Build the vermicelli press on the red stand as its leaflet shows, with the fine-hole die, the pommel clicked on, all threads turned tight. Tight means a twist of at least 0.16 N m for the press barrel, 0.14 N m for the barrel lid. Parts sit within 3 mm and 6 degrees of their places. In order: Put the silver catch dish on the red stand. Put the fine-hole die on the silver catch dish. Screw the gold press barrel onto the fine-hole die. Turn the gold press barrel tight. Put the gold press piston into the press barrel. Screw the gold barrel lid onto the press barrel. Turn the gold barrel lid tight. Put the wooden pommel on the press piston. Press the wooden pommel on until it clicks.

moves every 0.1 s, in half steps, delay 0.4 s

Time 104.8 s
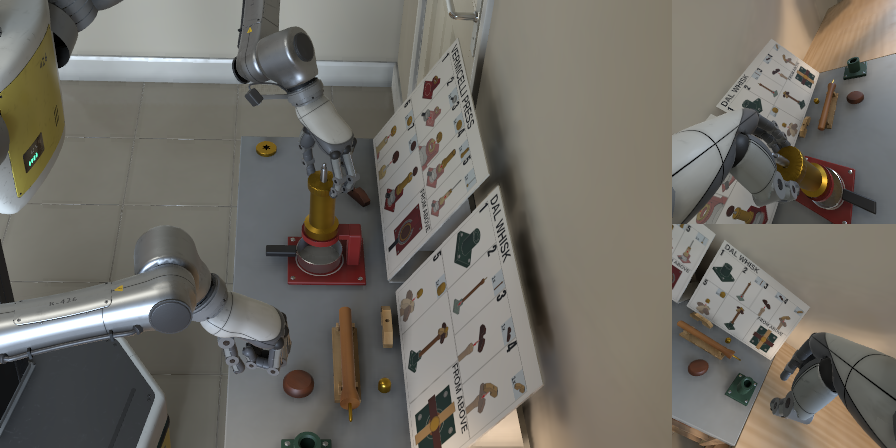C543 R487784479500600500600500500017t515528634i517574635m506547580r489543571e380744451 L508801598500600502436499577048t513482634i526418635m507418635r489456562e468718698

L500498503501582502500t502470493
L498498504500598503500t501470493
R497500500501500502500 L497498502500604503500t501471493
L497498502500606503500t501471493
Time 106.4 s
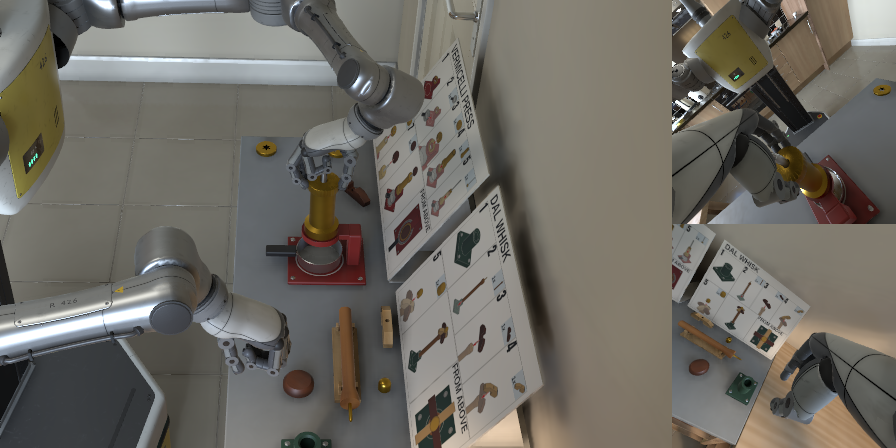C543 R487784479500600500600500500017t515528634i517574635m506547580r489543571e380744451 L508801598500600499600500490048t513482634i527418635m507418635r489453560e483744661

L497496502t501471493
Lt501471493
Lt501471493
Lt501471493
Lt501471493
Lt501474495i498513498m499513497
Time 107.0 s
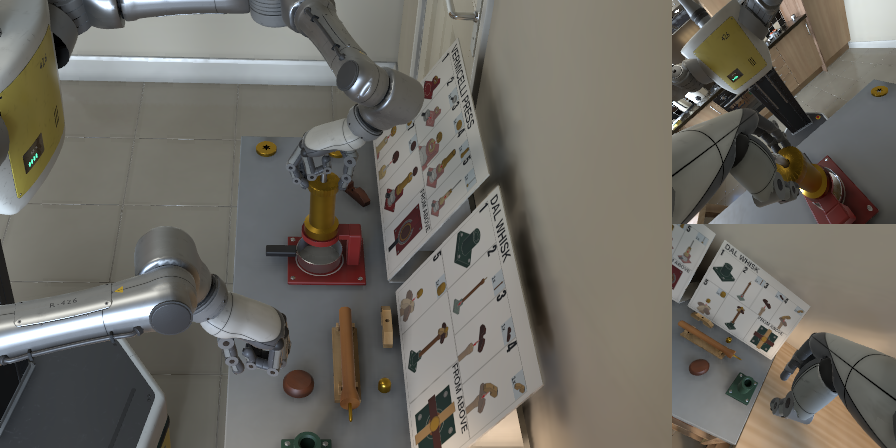C543 R487784479500600500600500500017t515528634i517574635m506547580r489543571e380744451 L508801598500600500600500490049t513483634i527418636m507418635r489453560e483744661

Lt500488499i499506500m500506499
Lt500501500i500499500m501500500
L497498502500498500500m500499500
L497498502500496500500
L497498502500482500500t500500499i500499500m500499500
L497498502500458500500t500501500i500498500m500498500e500494523
R498496504 L498498504500432500500t499504500i500494500m500495500r500501502
L499498506499410498500t499505500i499494500m500494500r500502505
L499498506499398498500t500503500r500501506e488488591
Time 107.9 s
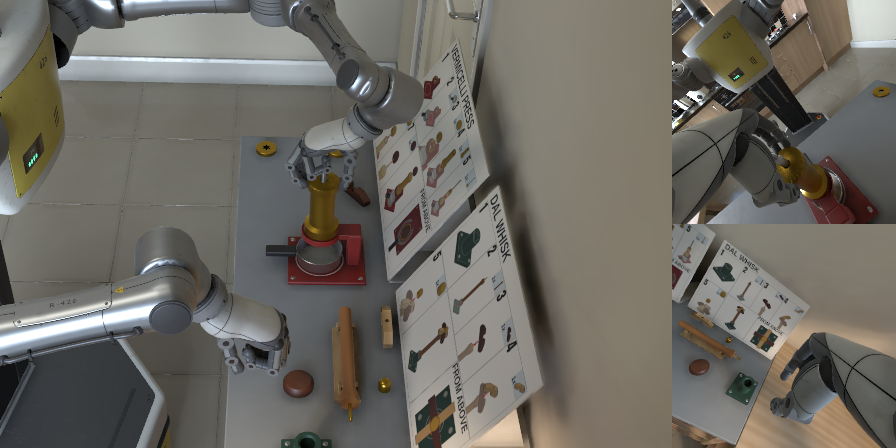C543 R487784479500600500600500500017t515528634i517574635m506547580r489543571e380744451 L508801598500600500600500496053t513485634i527416635m507417635r489453560e483744662

L498498504497396500500t500501500r500501506
L498498504497394500500t500499500r500501505e473468592
L498498504497394500500r500502504
L498496504496398498500t500499500r500501503e463440570
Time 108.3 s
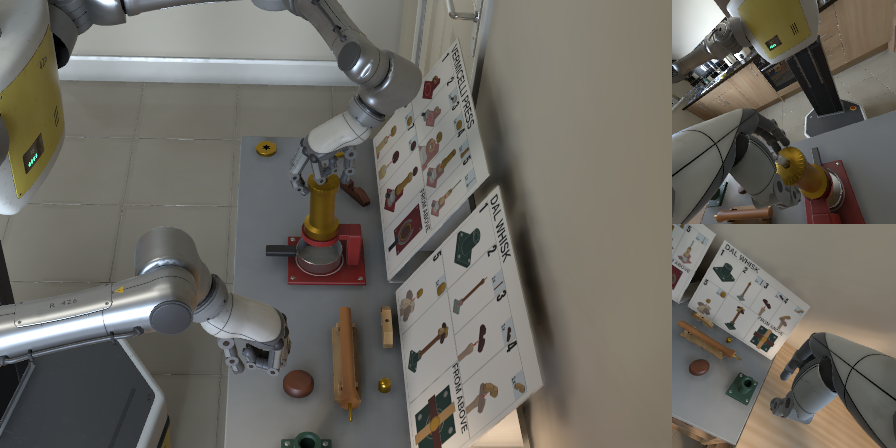C543 R487783479500600500600500500017t515528634i517574635m506547580r489543571e380744451 L508801598501600502579498561063t512490634i526410635m507410635r489455565e481741677

L498498504496400498500
L500498503496412498500r500500501
L496498501496428498500e469414493
L497498502498440497500e472412474
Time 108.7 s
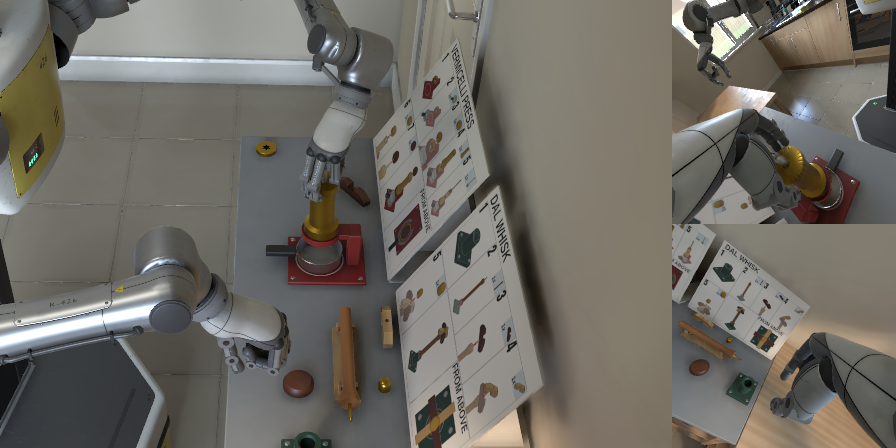C543 R487783479500600500600500500017t515528634i517574635m506547580r489543571e380744451 L508801598500600502525498597063t512489634i526410635m507410635r489456570e474732694

L497496502499444498500e479436476
L495498504500438500500
L495500504499430498500
L498500504498420497500
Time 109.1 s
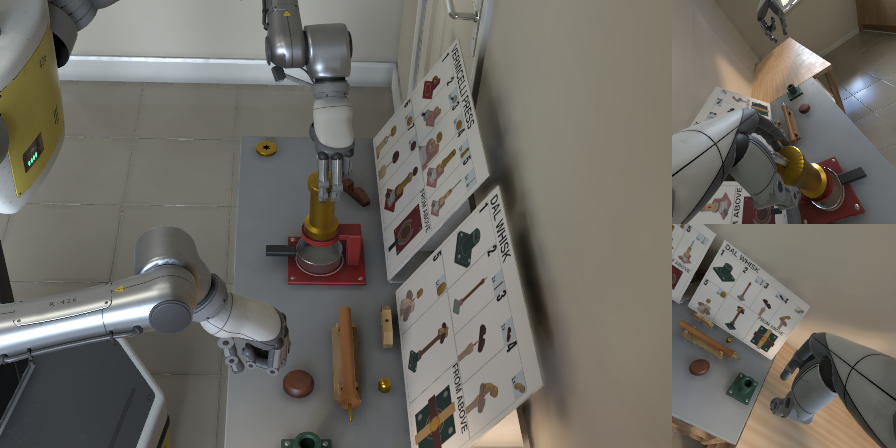C543 R487784479500600500600500500017t515528634i517574635m506547580r489543571e380744451 L509801598500600501470499595062t512489634i526410635m507410635r489456571e467714694

L500498503498410497500e521524476
L500498500499400498500
L498498497502396499500e524490417
L497500500502396499500
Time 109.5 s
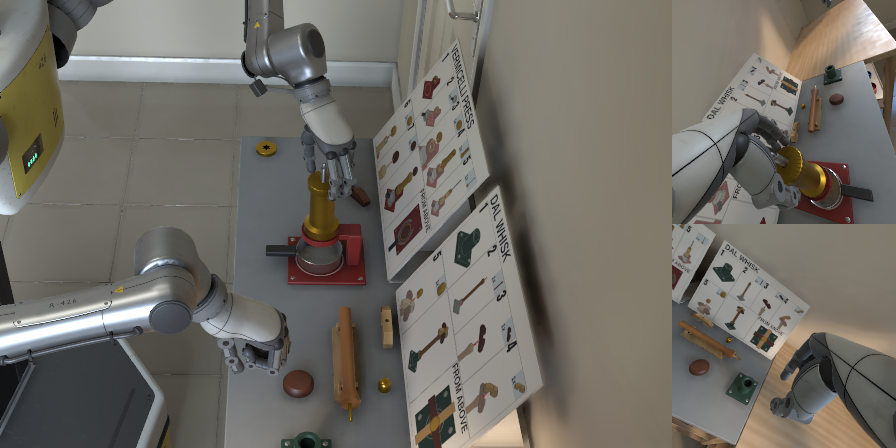C543 R487783479500600500600500500017t515528634i517574635m506547580r489543571e380744451 L508801598499600501428499569062t512489634i526410635m507410635r489456571e468716696

L497498502502396499500e516482391
L498498504503396500500
L495498504503396500500
L495498504503400500500e505500397
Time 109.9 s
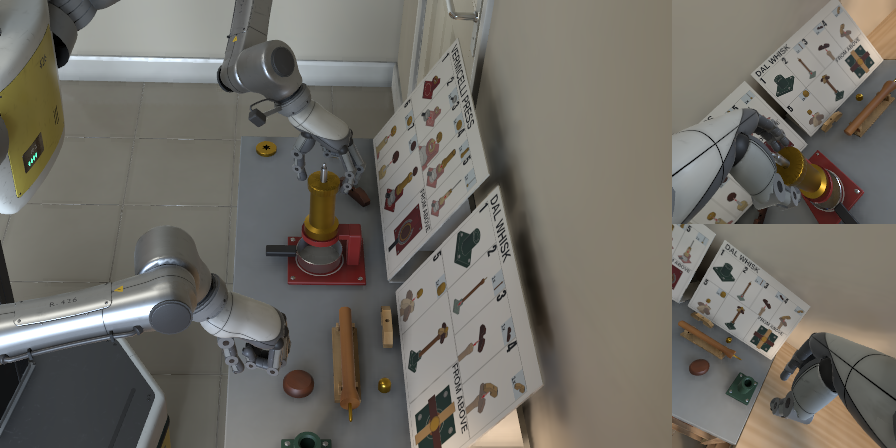C543 R486784479500600500600500500017t515528634i517574635m506547580r489543571e380744451 L508800598500600499400500502062t512489634i526410635m507410635r489456571e472715682

L496500501504414502500
L496498501504434502500
L495498504504464502500
L495498504503486500500
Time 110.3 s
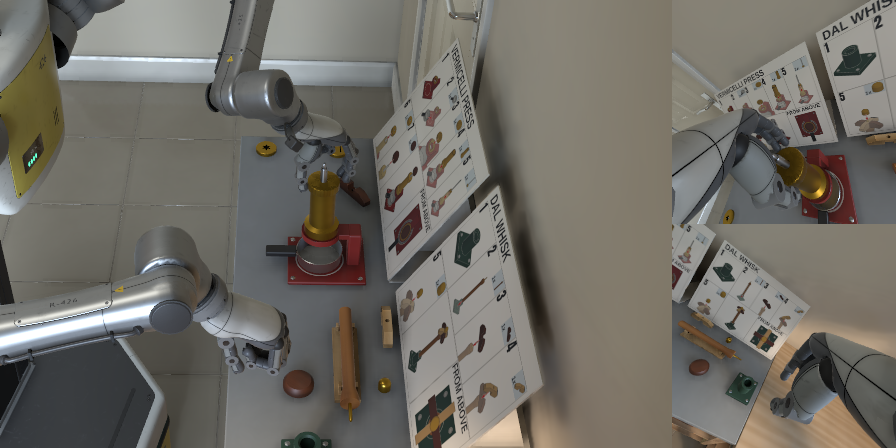C543 R487784479500600500600500500017t515528634i517574635m506547580r489543571e380744451 L509800598501600498425499434062t512489634i526410635m507410635r489456571e474713662

hold
hold
Lt500497500i500502500m500502500
L500500503498502501500t501495500i500505500m500505500
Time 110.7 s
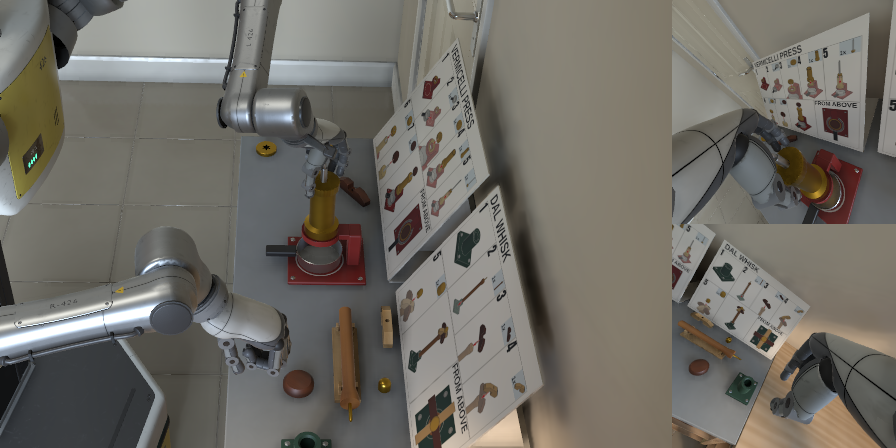C543 R487784479500600500600500500017t515528634i517574635m506547580r489543571e380744451 L508800598500600500449500414062t512489634i526410635m507410635r489456571e474714654

Lt501495500
L498498504500502500500t501495500i500505500m500505500
L497498502500502500500t500501500i500505500m500505500
L497498502500506500500t500501500i500505500m500505500
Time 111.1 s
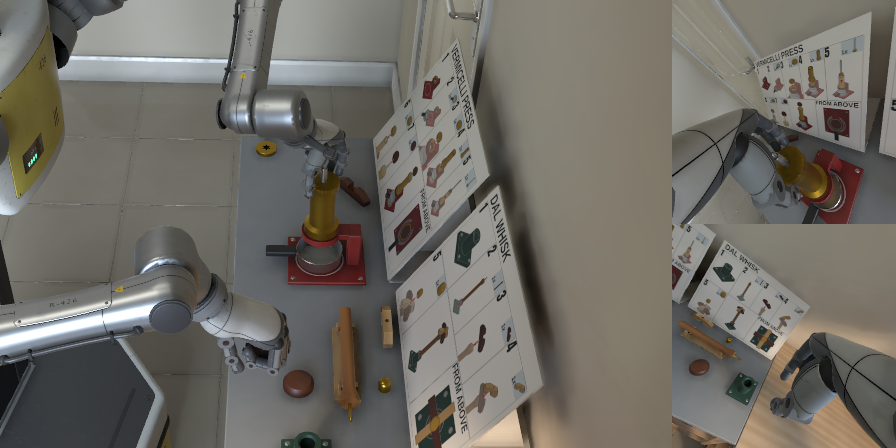C543 R487784479500600500600500500017t515528634i517574635m506547580r489543571e380744451 L508801598500600500449500414056t513486634i526413635m507413635r489456571e474714654

L498500501500526500500t500495500i499502500m500502499
L498500501500548500500t501483498i499507499m500507498r500500498
L498498501500574500500t502473495i498512498m499512496r500500497e499496554
L498498501498594501500t502472494i499514497m499514496r500500497
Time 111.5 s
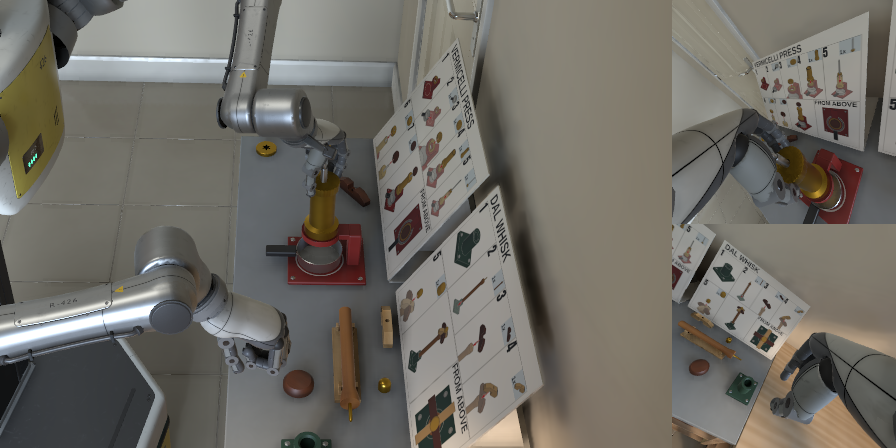C543 R487784479500600500600500500017t515528634i517574635m506547580r489543571e380744451 L508801598500600500447500415053t513486634i526417635m507417636r489456571e474714655

L500498503498602501500t502471494i499516497m500516496r500500497e496506595
L500500503497604500500t502472494r500500497
L498500501497604500500t502471494r500500497e488518601
L496500501497604500500t502471493r500500497
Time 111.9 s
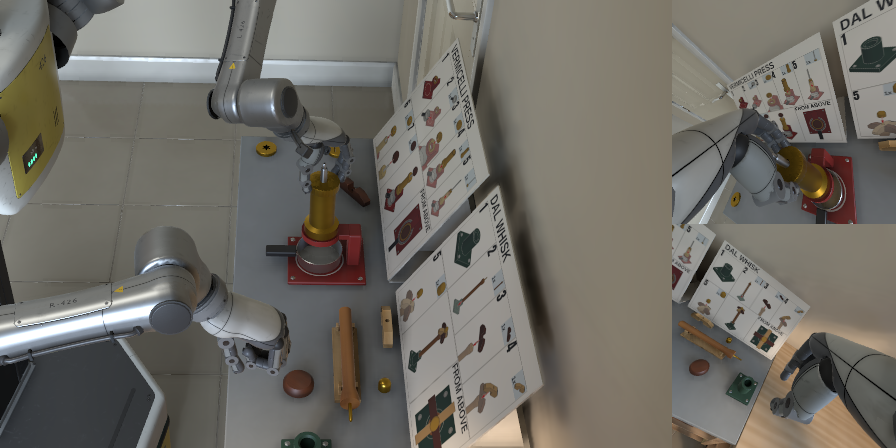C543 R486783479500600500600500500017t515528634i517574635m506547580r489543571e380744451 L508801598499600501413500451049t513482634i526417635m506417635r489456568e474713666

L496500501498604501500t502470493r500499497
L497500502497602502500t502471494r500499497e479508567
L497500502497594502500t502471494
L494500502497586502500t502471494r500499498e482462499
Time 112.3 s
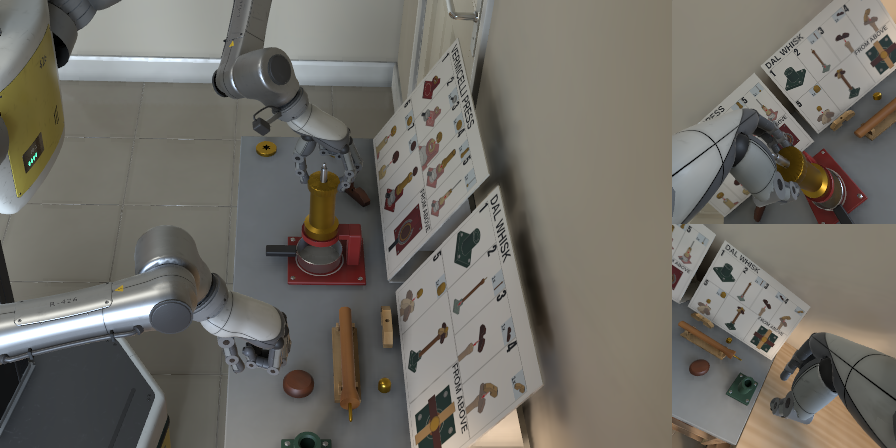C543 R487783479500600500600500500017t515528634i517574635m506547580r489543571e380744451 L509801598500600502403500525048t513483634i527418635m507418635r489456565e471716686

L496502501497576502500t501471493
L498500501498560501500t501471493r500499499e492456461
L498498501498550501500t501471493r499499499e511514491
L497500502498546501500t501471493
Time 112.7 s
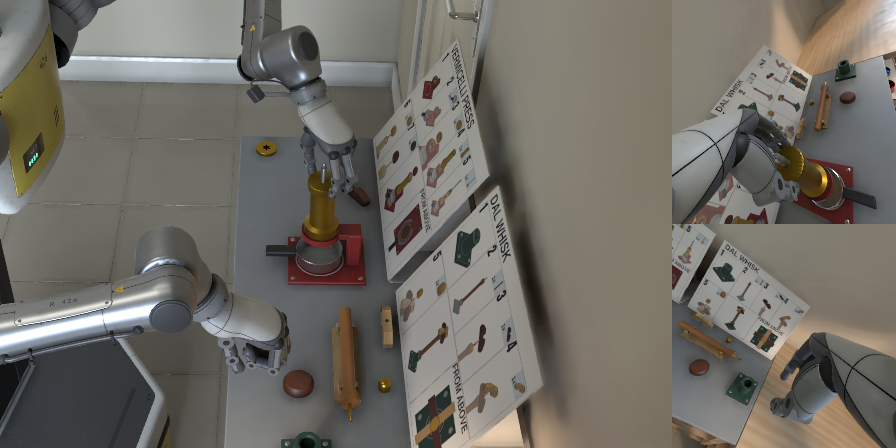C543 R487784479500600500600500500017t515528634i517574635m506547580r489543571e380744451 L508801598500600501448499585048t513482634i527418635m507418635r489455561e467713695

L497500502500552503500t501470493m500514496
L497500502501568502500t501470493
L496500501501586502500t501471493
L495500504500598503500t501471493e544592458
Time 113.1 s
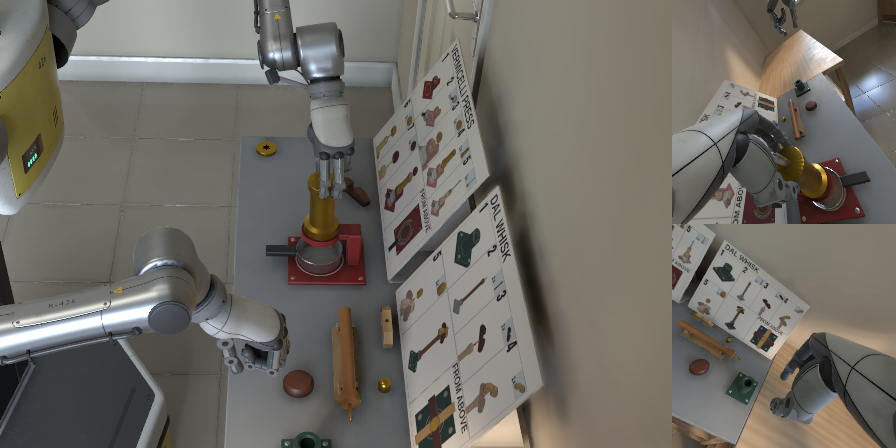C543 R486784479500600500600500500017t515528634i517574635m506547580r489543571e380744451 L509801598501600500479500598048t513483634i527418635m507418635r489454560e467713693

L495500504500604503500t501471493
L496500501500606503500t501471493e536556410
L497500502500604503500t501471493
L497500502501604502500t501471493e525532389
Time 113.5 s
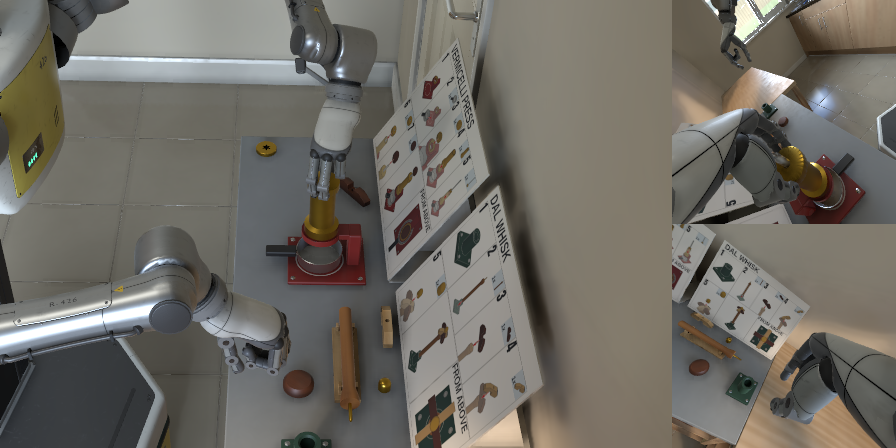C543 R487784479500600500600500500017t515528634i517574635m506547580r489543571e380744451 L509801598501600501537499593048t513482634i527418635m507418635r488454560e475732692

L495500504503602500500t501471493e516512388
L497500502503590500500t501471493
L497500502503570500500t501470493e504502424
L497498502503542500500t501470493i497514497
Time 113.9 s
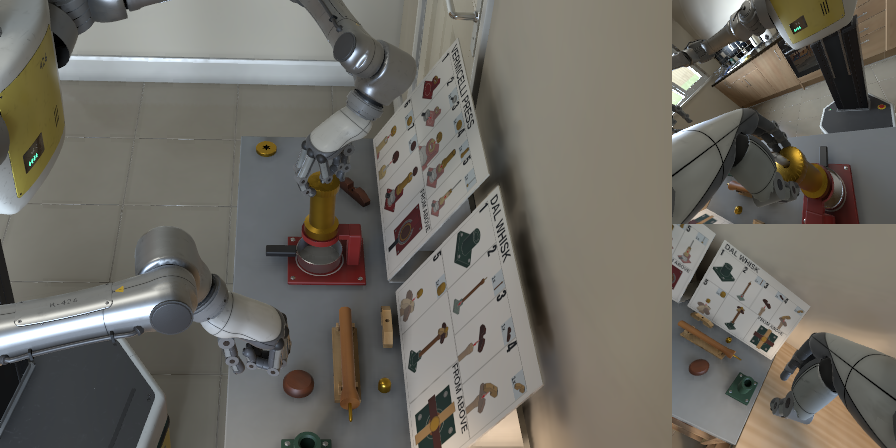C543 R487784479500600500600500500017t515528634i517574635m506547580r489543571e380744451 L508801598500600499591500542048t513483634i527418635m507418635r488454560e481741674

Lt501470493
L498500504t501470493
Lt501470493
Lt501476495i499512498m500511497
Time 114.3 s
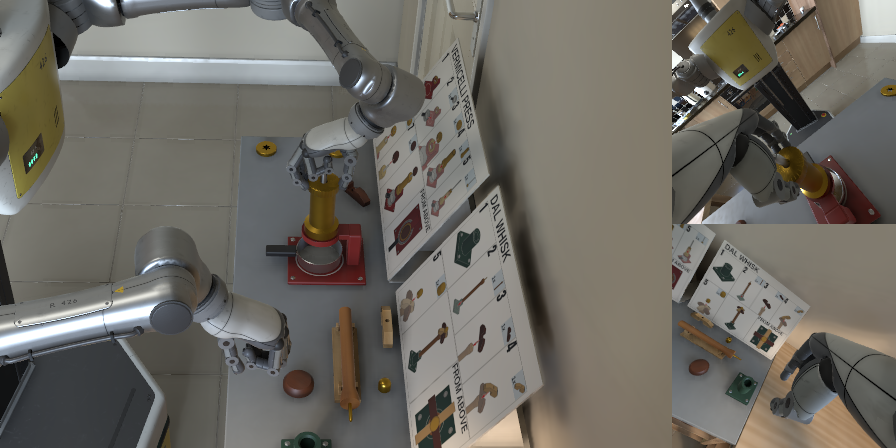C543 R487784479500600500600500500017t515528634i517574635m506547580r489543571e380743451 L508801598499600499600501491048t513483634i527419635m507418635r488454560e482741661

Lt500491499i499504499m500504499
L497498502502498499500t500501500i500499500m500499500
hold
L497500502500496500500i500499500m500499500
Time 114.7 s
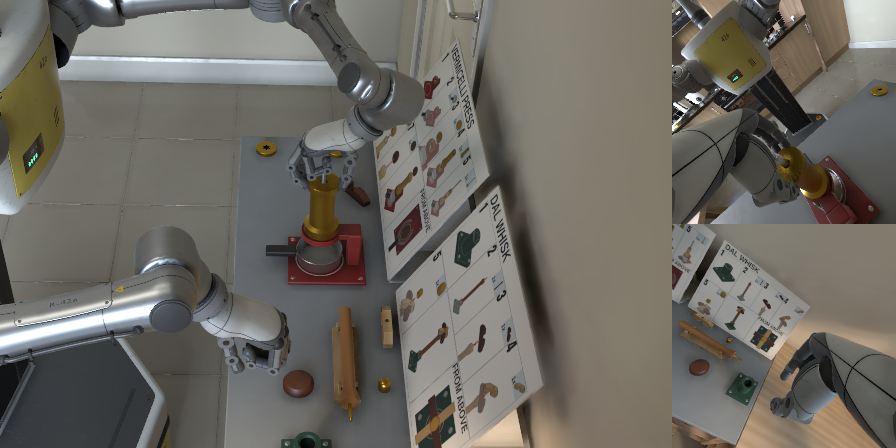C543 R487784479500600500600500500017t515528634i517574635m506547580r489543571e380744451 L508801598499600500600500490048t513483634i526418635m507418635r488454560e482741660

L498500504500476500500t500500499i500499500m500499500
L498498504500452500500t500502500i500497500m500497500
L498498504500426500500t499505500i499493500m500494500r500501503e496496556
L498498504497408500500m500494500r501502506
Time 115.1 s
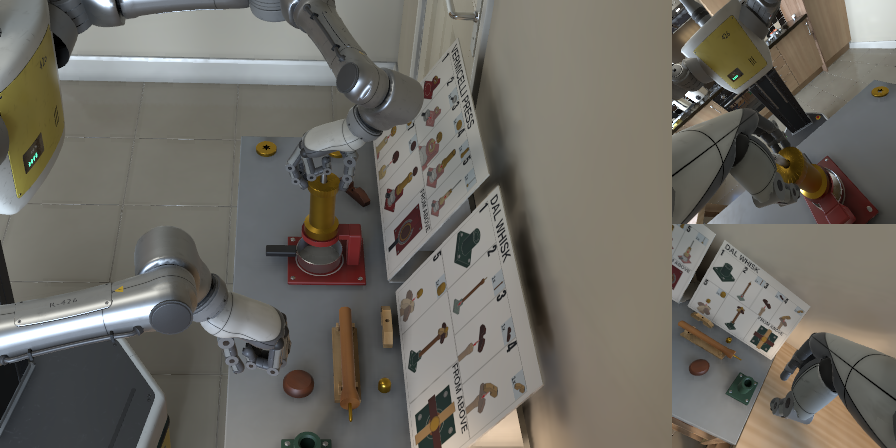C543 R487784479500600500600500500017t515528634i517574635m506547580r489543571e380744451 L508801598500600500600500492052t513485634i526417635m507417635r488454560e482741660

L498496504497398500500t500502500i500496500r501503507e486480590
L498496504497394500500t500499500r501502507
L498496501497394500500r500501505e471458586
L498496501497396500500
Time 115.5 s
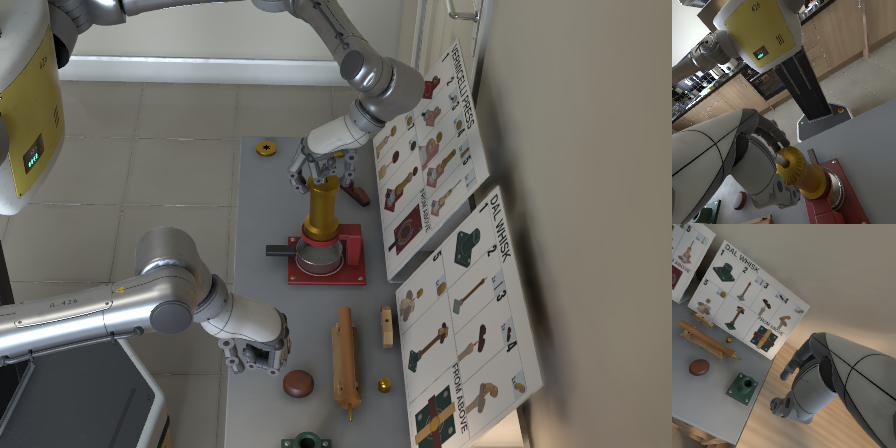C543 R487784479500600500600500500017t515528634i517574635m506547580r489543571e380744451 L508801598500600501592499540062t512489634i526411635m507411635r489455563e481740672

L498496501499396498500r500500502e460426556
L497496502498400497500
L497494502496424498500e464408500
L494496502496452498500
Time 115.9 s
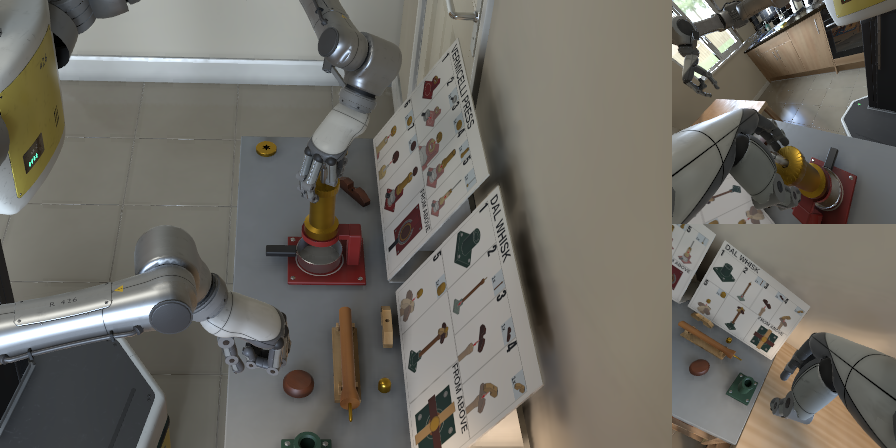C543 R487783479500600500600500500017t515528634i517574635m506547580r489543571e380744451 L509801598499600502539498592063t512489634i526410635m507410635r489457570e475730690

L497498502498468497500
L498498501499474498500
L498498501499474498500
L502496503500472497500e476434437
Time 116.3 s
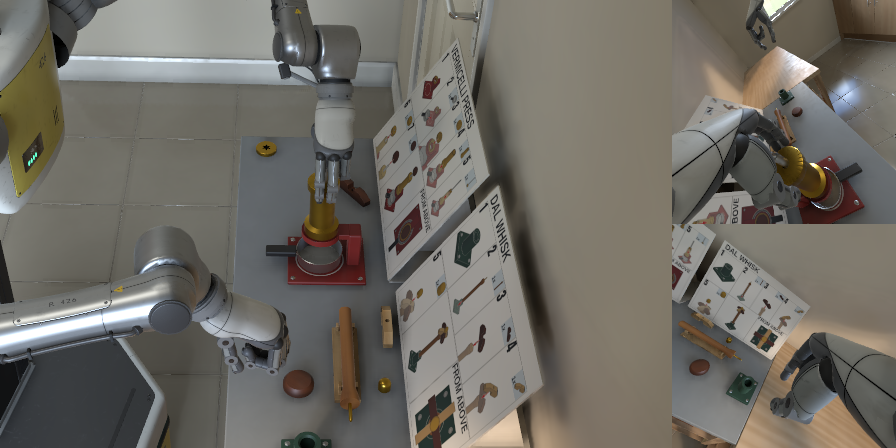C543 R486783479500600500600500500017t515528634i517574635m506547580r489543571e380744451 L508801598499600501484499599062t512489634i526410635m507410635r489457571e468712691

L495498504500474500500e485462461
L490502500500472500500e511530530
L492504503500450500500e534600585
L502500509499422498500e534604572
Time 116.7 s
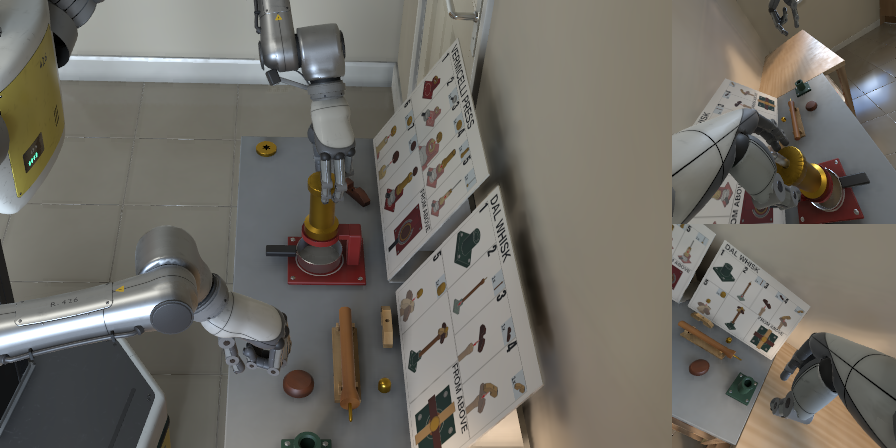C543 R487784479500600500600500500017t515528634i517574635m506547580r489543571e380744451 L509801598500600501465499594062t512489634i526410635m507410635r489457571e463699682

L506494508498406497500e528566519
L502494499498400497500e524524466
L496496495499396498500
L496498498502396499500
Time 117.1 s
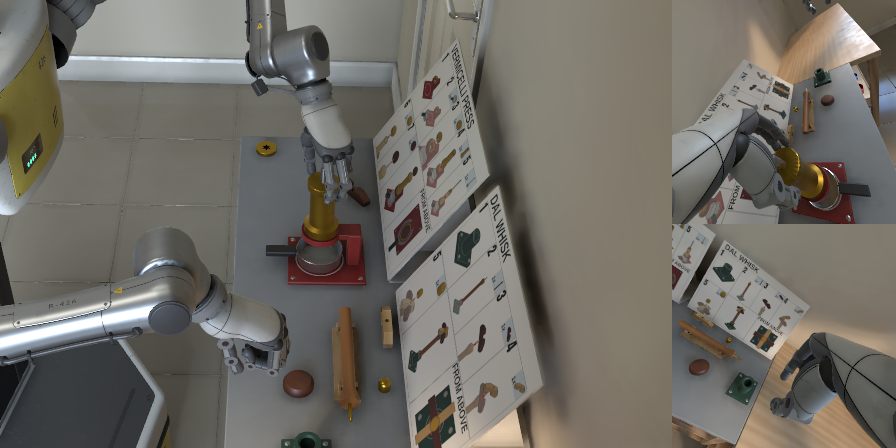C543 R487783479500600500600500500017t515528634i517574635m506547580r489543571e380744451 L508802598499600501434498575062t512489634i526410635m507410635r489457571e467711693

L498498501503396500500e517480392
L498498501503396500500
L497498502504394499500
L494500502504396499500e506498391
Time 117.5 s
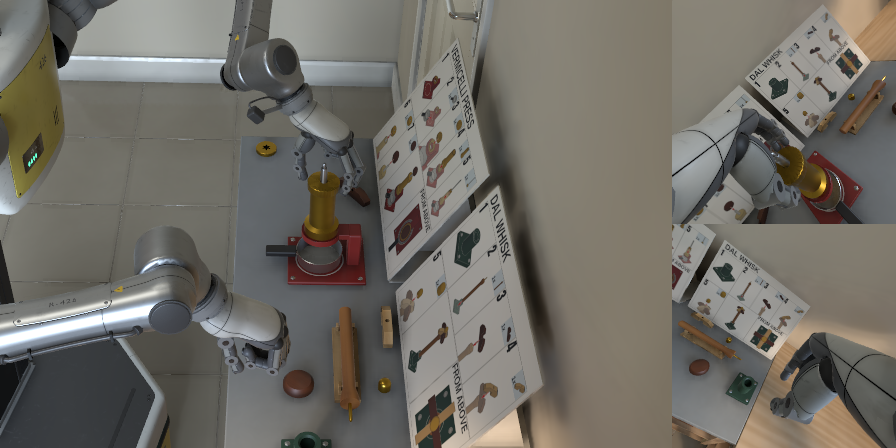C543 R486784479500600500600500500017t515528634i517574635m506547580r489543571e380744451 L508801598499600499400499510062t512489634i526410635m507410635r489457571e471713683

L494498502504408499500e498492400
L496498501503424500500e494494418
L496498501501452502500
L495498504502480503500
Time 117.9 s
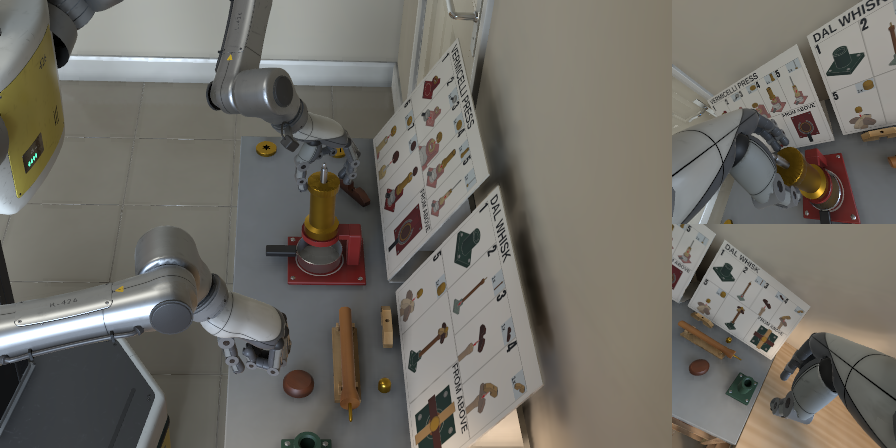C543 R487784479500600500600500500017t515528634i517574635m506547580r489543571e380744451 L509801598500600499427499432062t512489634i526410635m507410635r489457571e473711662

hold
L497498502
hold
hold
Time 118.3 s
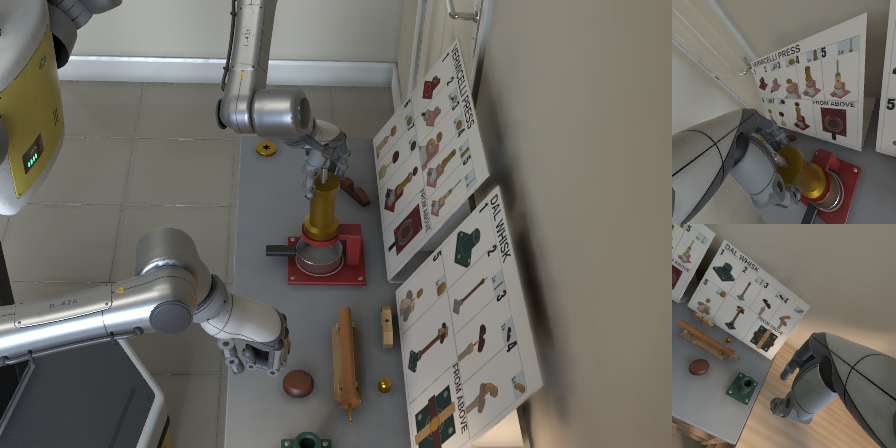C543 R487784479500600500600500500017t515528634i517574635m506547580r489543571e380744451 L508801598500600500449500414062t512489634i526410635m507410635r489457571e472710652

hold
L498500501
hold
hold
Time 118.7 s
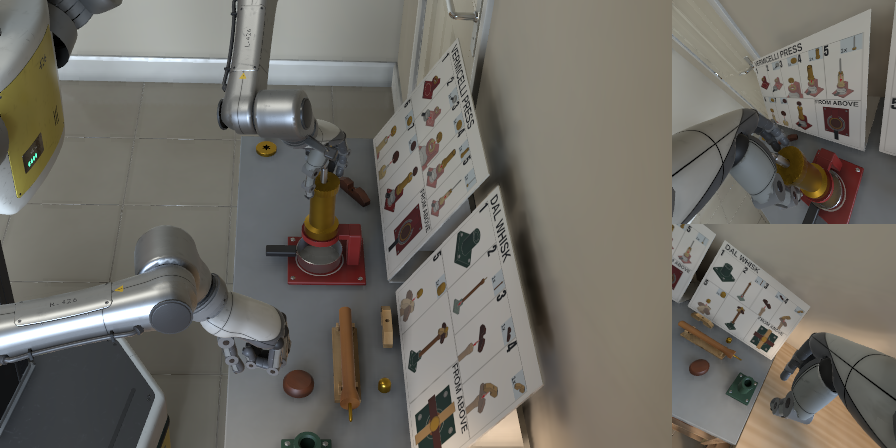C543 R487784479500600500600500500017t515528634i517574635m506547580r489543571e380744451 L508801598499600500449500414062t512489634i526410635m507410635r489457571e472710652

L500498503499500498500t500499500i499501500m500501500
Lt501495500i499505500m500504500
Lm500505500
L497498502500502500500t501495500i500505500m500505500
Lt501496500i500505500m500505500
L498498504500506500500t500501500i500505500m500505500
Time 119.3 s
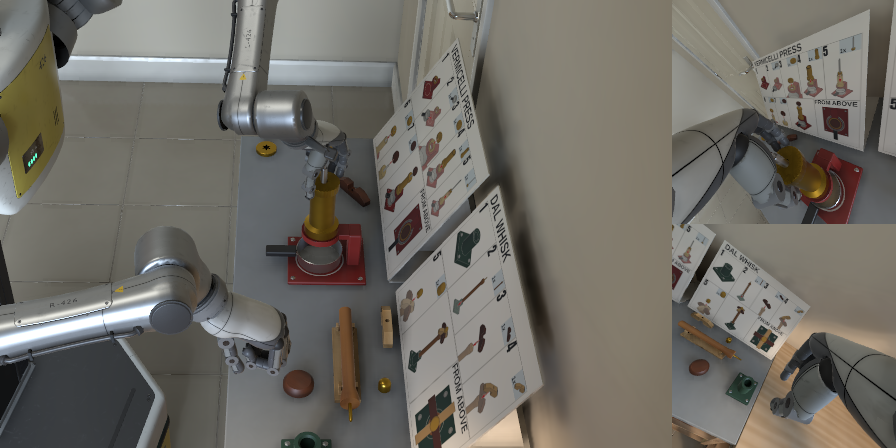C543 R487784479500600500600500500017t515528634i517574635m506547580r489543571e380744451 L509801598500600500449500414058t513486634i525412635m507412635r489457571e472710652

L500498503500526500500t500499500i501500500m500501499
L498498501500548500500t501488499i500504500m500505499r500499499
L497498502499574498500t502476496i499509499m500509497r500500497e499494554
L498498504499594498500t502470494i498514498m500513497
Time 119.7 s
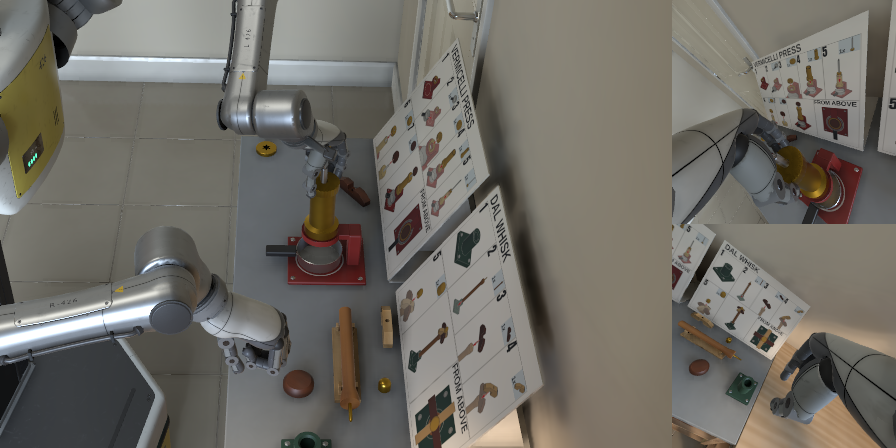C543 R487784479500600500600500500017t515528634i517574635m506547580r489543571e380744451 L508801598500600500447500415052t513485634i525416635m507416636r489457571e472710652

L500498503498604501500t502472494r500500497
L500500503498604501500t502471493i499516497m500515496r500500497e496514602
L500498503497604500500t502470493i499515497r500500497
L500498503497604500500t502470493r500500497e487522600
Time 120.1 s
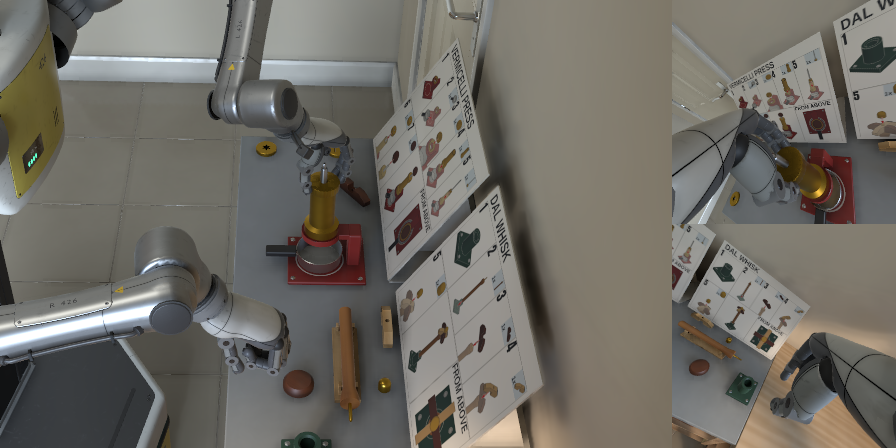C543 R486783479500600500600500500017t515528634i517574635m506547580r489543571e380744451 L508801598500600501413501451049t513482634i525417636m507416635r490457569e472708663

L500500503497604500500t502470493r500499497
L498500501498604501500t502470493r500499497
L500500503498598501500t502470493r500499497e482490535
L497500502497590502500t502470493
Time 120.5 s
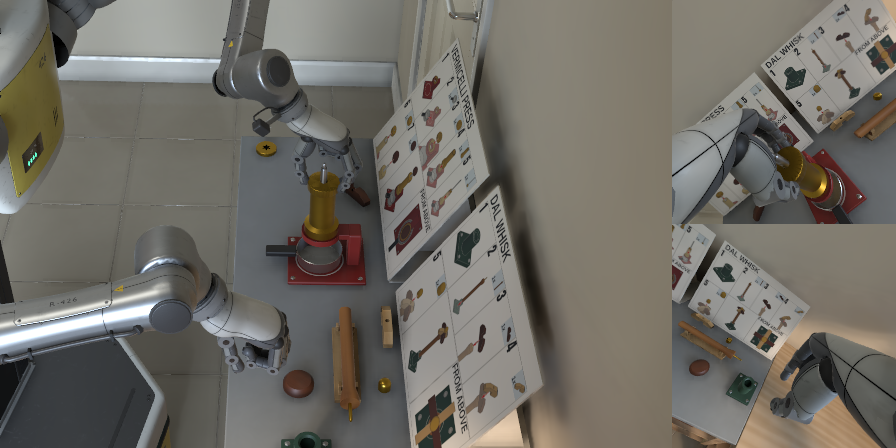C543 R487784479500600500600500500017t515528634i517574635m506547580r489543571e380744451 L508801598500600501403500524048t513483634i526418635m507418635r490457565e470711684

L497500502497574502500t502470493r500499498e478428446
L501498502497552500500t502470493e491456456
L501498502499538498500t502470493r499498499e511520504
L500500503499536498500t502470493m499513497
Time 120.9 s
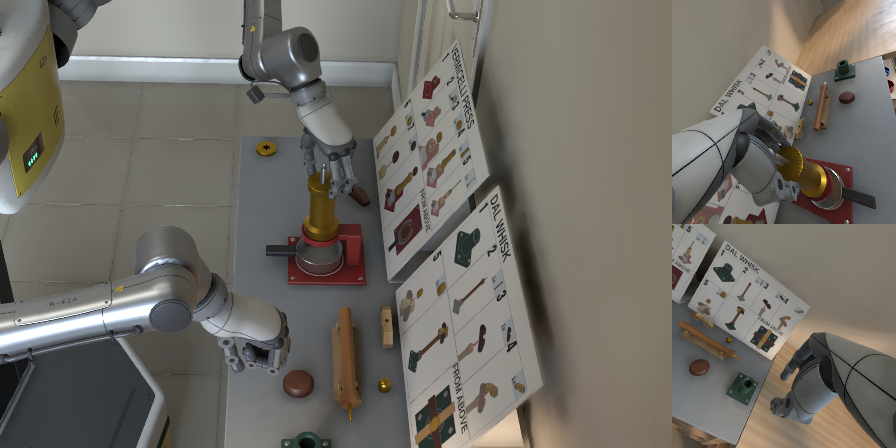C543 R487784479500600500600500500017t515528634i517574635m506547580r489543571e380744451 L508801598499600501448499586048t513482634i526418635m507417635r489455561e466708691

L500500503498538501500t502470493
L498500501501538502500t502470493
L500500500501556502500t502470493
L498500501500578500500t502470493
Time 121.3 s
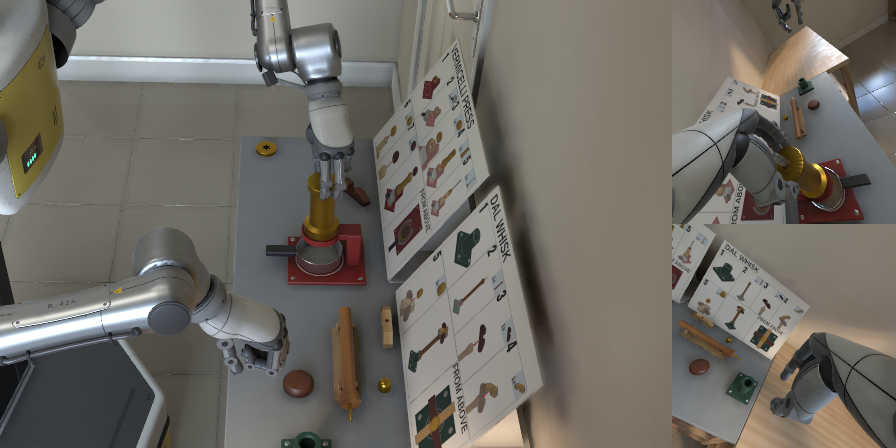C543 R486783479500600500600500500017t515528634i517574635m506547580r489543571e380744451 L508801598501600500473500596048t513483634i526418635m507418635r489454560e466708690

L500500503498594501500t502470493
L498500501500602503500t502470493
L498498501501606504500t502470493e539566416
L498500501500606503500t502470493
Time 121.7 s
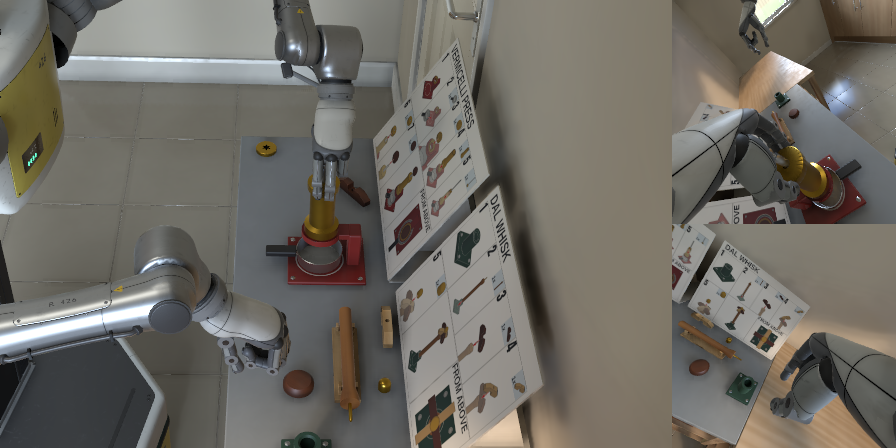C543 R486783479500600500600500500017t515528634i517574635m506547580r489543571e380744451 L508801598501600501514499599048t513483634i526418635m506418635r488453560e472726695

L498500501501604502500t502470492e528530389
L498500501503604500500t502470493e520514383
L498498501503594500500t502470493
L496498501503580500500t501471493e506506417
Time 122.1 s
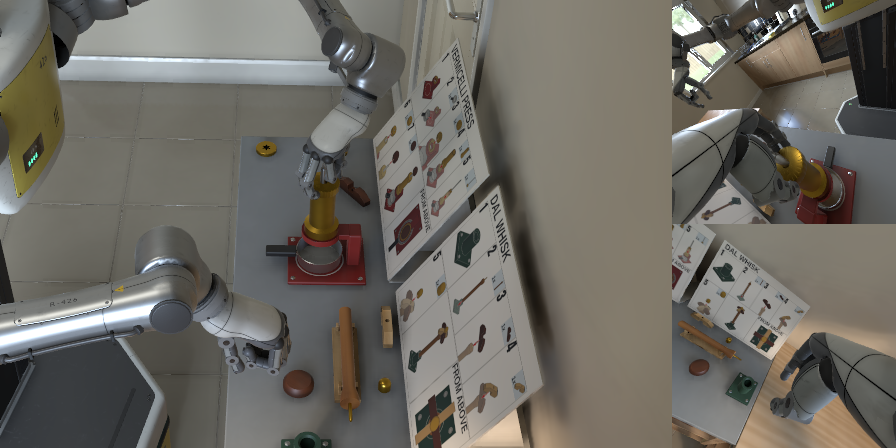C543 R487784479500600500600500500017t515528634i517574635m506547580r489543571e380744451 L508801598501600499578500563048t513482634i526418635m506418635r488453560e480740681

L497500505504554502500t501471493i499516497
Lt501471493i499517497m501511497
Lt501471493
L499498511502502499500t501471493
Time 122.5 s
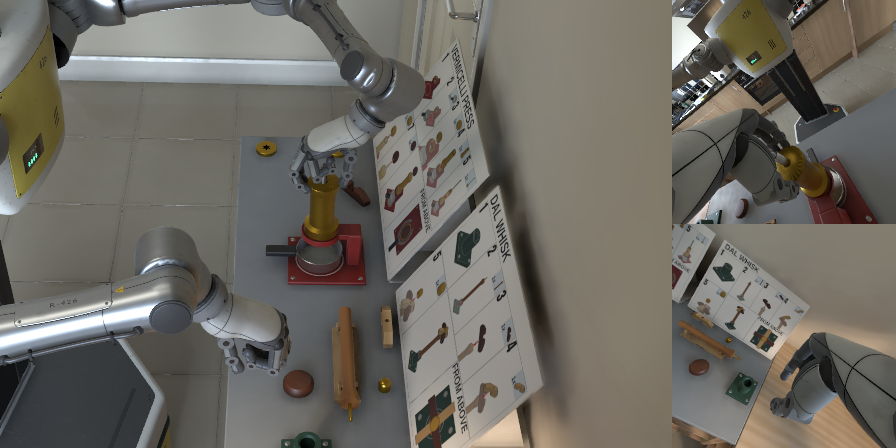C543 R487784478500600500600500500017t515528634i517574635m506547580r489543571e380744451 L508801597500600498600500497047t513482634i525416635m505420635r488453560e482742663

Lt500473493m501508497
Lt500487498i500508499m501504499
L499498511503504500500t500501500i500501500m500501500
Li500499500m500499500
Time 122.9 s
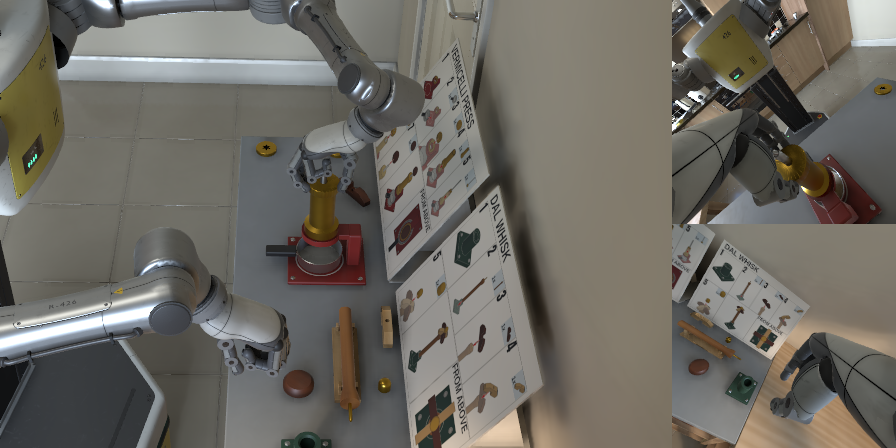C543 R486784479500600500600500500017t515528634i517574635m506547580r489543571e380744451 L508801597500600499600500492046t513481634i525416635m505421635r488453560e482742660

L497498510500504500500
L498488507t500499500i500499500m501500500
L498468504t500499500i500498500m501500500
L497444502t499503500i500495500m500496500r500501501
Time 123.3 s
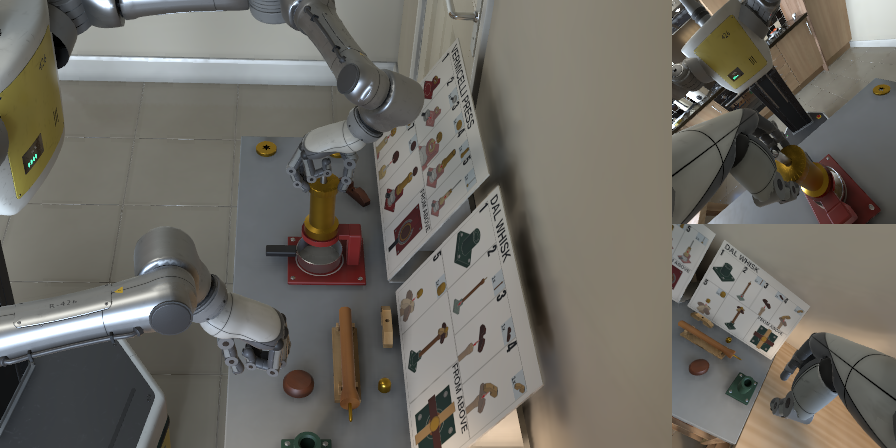C543 R487784479500600500600500500017t515528634i517574635m506547580r489543571e380744451 L508801597500600500600500490051t513484634i525415635m505419635r488453560e482742660

L497426502t499507500i500492500m500491500r500502505e495466487
L497428502i500492500m501490500r501503507e493462485
L497442502i500496500r501502507
L498466504i501500500r500501506
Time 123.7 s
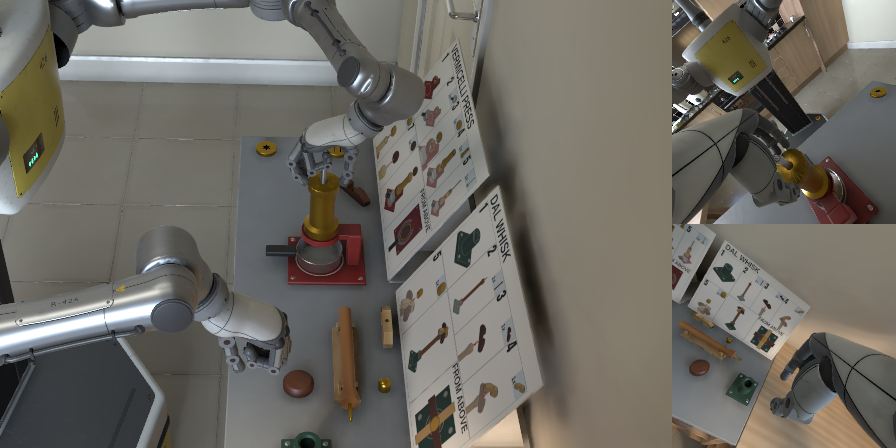C543 R487784479500600500600500500017t515528634i517574635m506547580r489543571e380744451 L508795598500600500599500489053t513484634i525413635m505417636r488453560e482739660

L500486503r500500504
Li500501500
hold
hold
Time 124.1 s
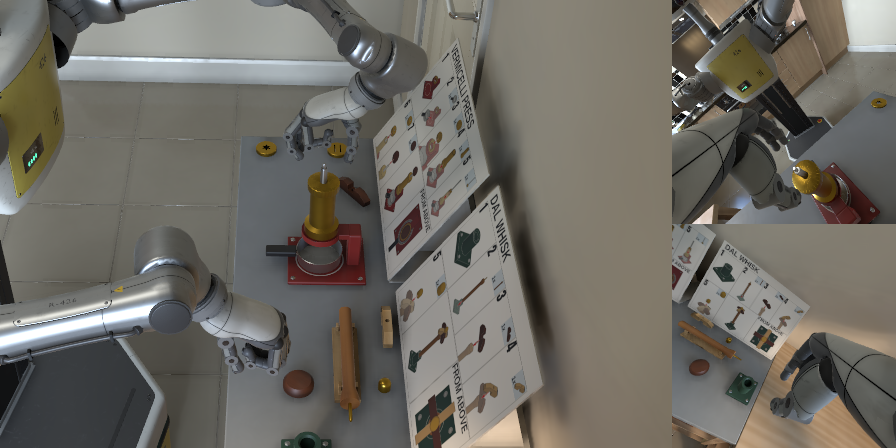C543 R486784479500600500600500500017t515528634i517574635m506547580r489543571e380744451 L508783598500600500599500489068t512491634i525406635m506407635r489456569e481732659

hold
hold
L497498505
hold
hold
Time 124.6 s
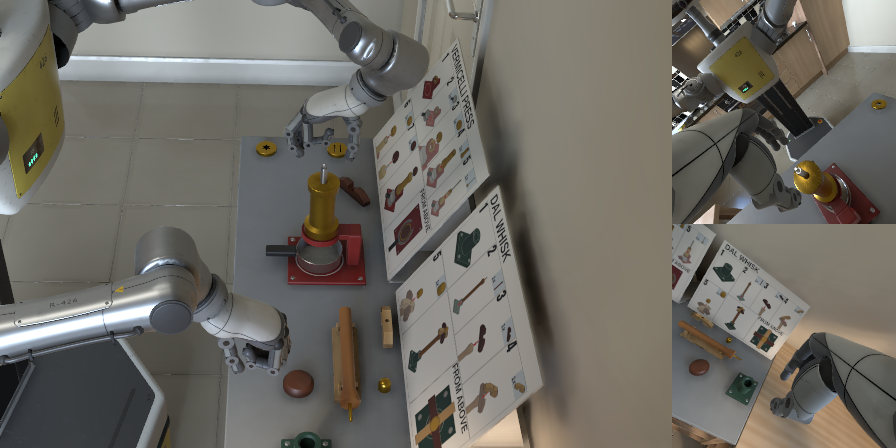C543 R487784479500600500600500500017t515528634i517574635m506547580r489543571e380744451 L508783598500600500599500489068t512491634i525407635m506407635r489456571e481732659

hold
Rt500499501i500502501m500500502
Rt498490502i500512503m500500514
Rt496477502i503524502m499516538
Rt495468499i507531499m499548550
Rt496472497i506525497m500561539
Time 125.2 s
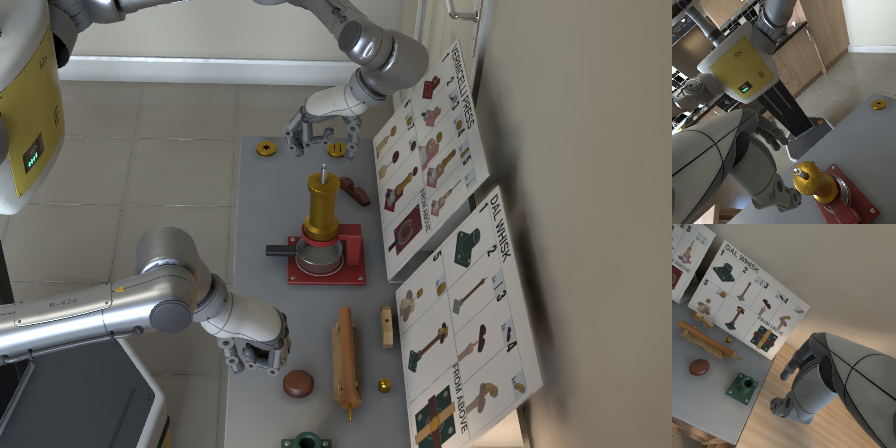C543 R487784479500600500600500500017t515527634i517575636m506547580r489543571e380744451 L508783598500600500599500489068t512491634i525407635m506407635r489456571e481732659

Ri506515497m501544517
Rm501525502
hold
Rt500501500i501500500m501501500
